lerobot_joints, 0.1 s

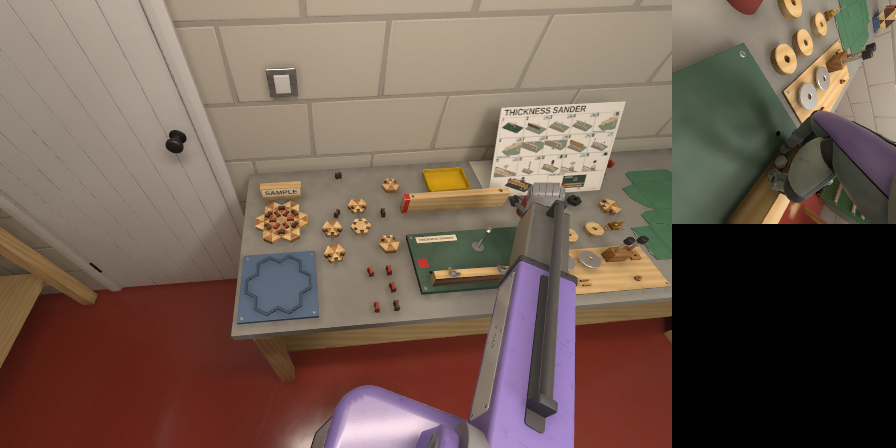R joints 11 82 171 -24 -90 48, 632 -171 47, -51 18 -84, 34 -86 -39, 11, tips 15 26 121, 15 70 123, 7 34 81, -8 30 74, -18 31 65. Torso joints 699. Base. Camera 27 195 831, 57 20 -80, 33 -94 0
{"j1.pos": 10.7, "j2.pos": 81.8, "j3.pos": 170.6, "j4.pos": -23.7, "j5.pos": -89.9, "j6.pos": 47.6, "grip.pos": 11, "thumb_x.pos": 15.3, "thumb_y.pos": 26.5, "thumb_z.pos": 121.4, "index_x.pos": 15.1, "index_y.pos": 70.1, "index_z.pos": 123.1, "middle_x.pos": 6.9, "middle_y.pos": 34.0, "middle_z.pos": 80.6, "ring_x.pos": -8.3, "ring_y.pos": 29.7, "ring_z.pos": 73.6, "little_x.pos": -17.7, "little_y.pos": 30.6, "little_z.pos": 65.0, "t1.pos": 699.1, "forward.pos": 0.0, "left.pos": 0.0, "turn_left.pos": 0.0}

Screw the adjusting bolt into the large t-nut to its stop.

{"j1.pos": 10.7, "j2.pos": 81.8, "j3.pos": 170.9, "j4.pos": -23.7, "j5.pos": -90.0, "j6.pos": 47.5, "grip.pos": 11, "thumb_x.pos": 15.5, "thumb_y.pos": 26.2, "thumb_z.pos": 121.4, "index_x.pos": 15.0, "index_y.pos": 68.7, "index_z.pos": 123.1, "middle_x.pos": 6.3, "middle_y.pos": 35.6, "middle_z.pos": 85.3, "ring_x.pos": -8.4, "ring_y.pos": 30.8, "ring_z.pos": 76.6, "little_x.pos": -17.5, "little_y.pos": 31.0, "little_z.pos": 68.2, "t1.pos": 699.1, "forward.pos": -0.1, "left.pos": -0.1, "turn_left.pos": 0.0}
